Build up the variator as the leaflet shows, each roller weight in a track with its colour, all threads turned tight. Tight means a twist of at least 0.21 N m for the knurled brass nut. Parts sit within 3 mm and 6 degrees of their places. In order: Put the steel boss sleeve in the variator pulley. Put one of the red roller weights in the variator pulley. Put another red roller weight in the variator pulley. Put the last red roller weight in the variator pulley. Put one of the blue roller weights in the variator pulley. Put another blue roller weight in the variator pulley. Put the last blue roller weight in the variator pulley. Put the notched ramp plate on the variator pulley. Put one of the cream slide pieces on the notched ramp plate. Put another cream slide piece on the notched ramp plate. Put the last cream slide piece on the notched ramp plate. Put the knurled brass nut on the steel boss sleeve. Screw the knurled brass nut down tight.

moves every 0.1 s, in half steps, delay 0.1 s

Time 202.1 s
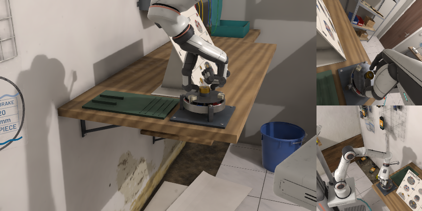C522 R535597523500600499592500538021t523537654i524596656m509561605r486557593l470556584e584482461

R503498499502404501500
R502498497502420501500
R501498498502442501500
R501498498502470501500
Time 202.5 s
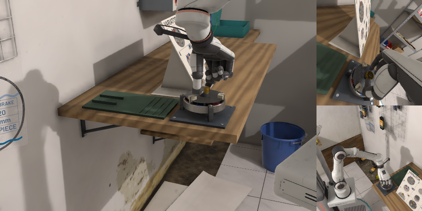C522 R535597523500600500541500591020t524537654i524596656m509561605r486557594l469556585e602475449

R503498499500490500500
hold
hold
hold
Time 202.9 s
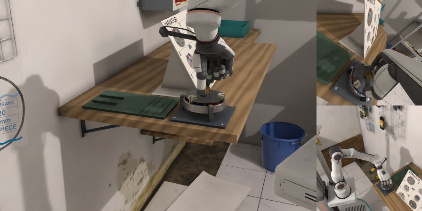C522 R535597523500600500533500594020t524537654i524596656m509561605r486557594l469556585e603475449

R501498498t501505500i500496500
R499500497
R501500498502502501500i500496500
Rt500497500i501496500
R502498501499502502500i501496500
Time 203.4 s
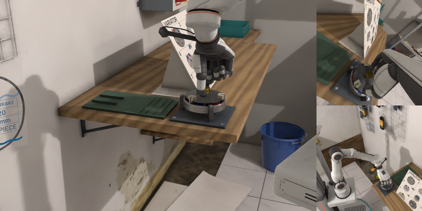C522 R535597523500600501534499594015t524541654i524592656m509561605r486557594l469556585e603475449

R500500500497506501500i501496500
R501500498500520500500t500506498i500496498m500500499r500500498l501500498
R501502498501534498500t501514496i501490495m500500496r500500496l501500496
R501502498500538500500t502518494i503485492m500500495r500500496
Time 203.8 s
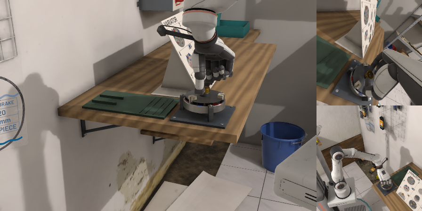C522 R535597523500600500544500590013t524541654i525589656m509561604r486557593l470556584e602475449

R503502499500534500500t502515495m500500495r500500496l501501496
R504502498500522500500t503516495i502484493m500500495r500500496l501501496
Rt504516495m500500496r500500496
Ri502484493m500500496r500501496l500501497
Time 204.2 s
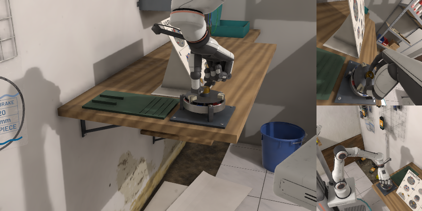C522 R534597523500600501561499579012t521542654i525589656m509562597r486557587l470557578e596477452

Rt505516494m500500496r500501496l500501497
Rm500500496r499501496l500501497
R504502498498510499500t505516494m500501496r499501497l500501497
R504502498498534499500
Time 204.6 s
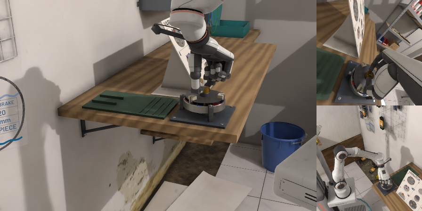C522 R534597523500600501561500579012t522542654i525589656m509562592r486558582l470558574e595477453

R504502498499546502500m500502498r500502498l500501498
R504502498500532500500
hold
Rt507516494i502485493r499502499
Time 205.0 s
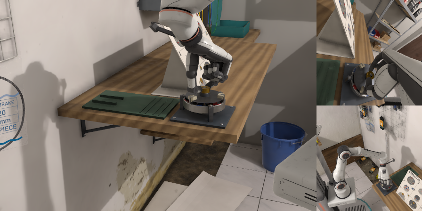C522 R534597524500600501578499563013t521542654i525588656m509564589r486560580l469559572e590479456

hold
R505500496499510502500
R505500496499536502500
R503502495500548500500
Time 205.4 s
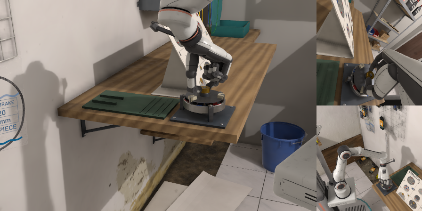C522 R535597523500600500581500558013t522542654i525589656m509564589r485561579l469559572e589479456

R502502497498532499500
hold
R504502493499504502500
hold
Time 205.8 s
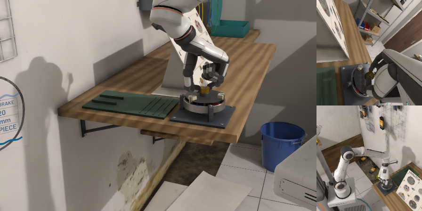C522 R535597524500600500591500542013t522542654i525589656m509564589r485561579l469559572e584482460

hold
R503502492500530500500
R503502492500552500500
R503502492497540501500
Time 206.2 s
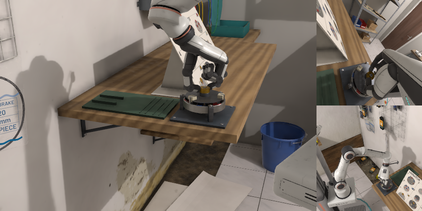C522 R535597524500600501595500530013t523542654i525589656m509564589r485561579l469559572e583483461

hold
hold
Rt504512495i501489496
R503502488500502500500t501504499i500496499
Rt500499500i500501500
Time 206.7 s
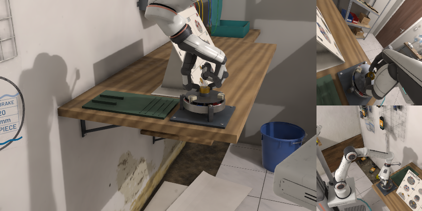C522 R535597524500600500598500520013t524542654i525588656m509564589r485561579l469559572e581485464

R503500488500500500500
R503498492500492500500t498498500i500502500
R501494498502480501500t499498500i500502500
R502496501502458501500t499495500i499505500m500499502r500499502l500499502
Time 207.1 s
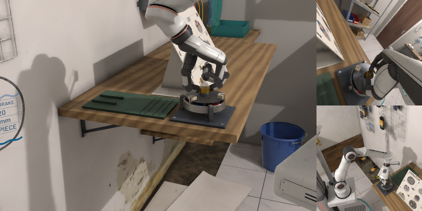C522 R535597523500600500597500524016t523540655i525591656m509564589r485561579l469559572e581484463

R502496501500438500500t500497500i499505500m500499508
R503498499500442500500m500497510r500497508l501497507
R503498499500458500500t501500500m500499510r500498505l501498505
R503498499502476501500m499500507r501496506l502497505
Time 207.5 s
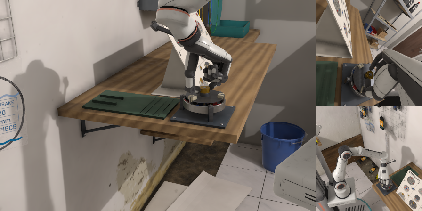C522 R535597523500600500578500562021t523537655i524597656m509561600r486558586l469556578e589479456

Rm499501505r500498505l501498504
hold
Rr500500503l501500502
Rr500501502l501501502
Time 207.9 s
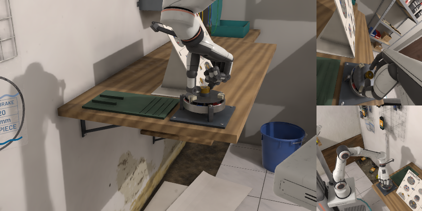C522 R535597523500600500576500565021t524537655i524597656m508562605r486556591l470554582e591479455

Ri500499500r500501502
Rt500503500i500497500r500501502l500501502
R501498498t500505500i500495500
Ri500495500
R501498498500502500500i500495500
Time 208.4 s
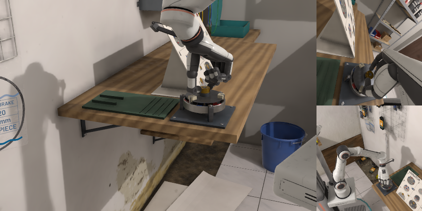C522 R535597523500600500576500565016t524540655i524593657m508562605r486557594l470555585e591479455

Rt500499500i500495500
R502500501500502500500t500497500i500499500
R502500501500506500500t501504498i501494497m500500499r500500498l500500498
R501500498500520500500t501512496i502488494m501500496r500500496l501500496
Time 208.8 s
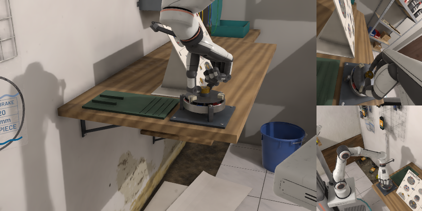C522 R535597523500600500577500564016t524539655i524591657m508562605r486557594l470555585e590479456

R501500498500534500500t502516494i503484492m501500495r500500496l501501496
R501502498500538500500m500500495r500500496l501501496
R501502498499534502500t503516494i503483492m500500496r500500496l501501496
R502500497497520501500m500500496r500500496
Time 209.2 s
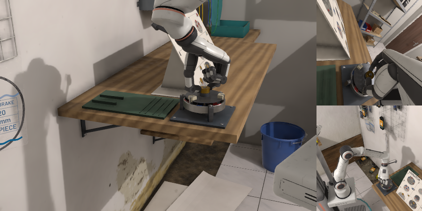C522 R535597523500600501590500544012t522543654i525589656m509562598r486557588l470556579e586481459

Rt505515494i503483493m500500496r500501496l500501497
R502500497500502500500m500500496r500501496l500501497
Rm500500496r499501496l500501497
Rm500501496r499501497l500501497
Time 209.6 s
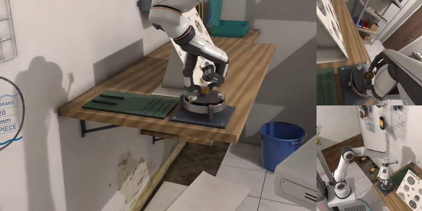C522 R535597523500600500592499538012t522543654i526589656m509562592r486558582l470558575e584482460

R502502497499506502500
R502502497499528502500m500502498r500502498l500501499
R502500497500548500500
R501500496500536500500
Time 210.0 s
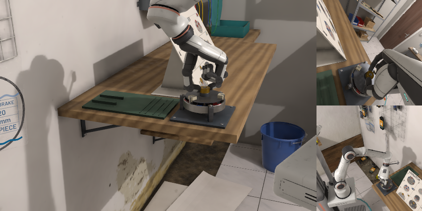C522 R535597523500600500597500525013t521543654i526589656m509564589r486559580l469559573e582483462

Rt506516494r499502499
hold
hold
R501502496499528502500
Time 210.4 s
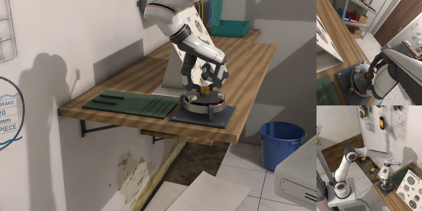C522 R535597523500600500599499515013t521543654i526589656m509564589r485561580l469559572e580485464

R501502496499552502500
R501502496500540500500t507516494
hold
hold
